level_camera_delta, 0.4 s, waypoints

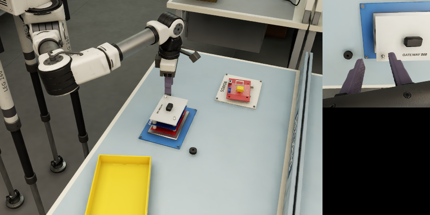R 31 728 1002, 0 100 0, -14 0 -99, 43. Base. Camera 837, 0 63 77, 100 -1 0

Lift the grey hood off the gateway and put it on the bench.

R502506433500522500500 B500500500
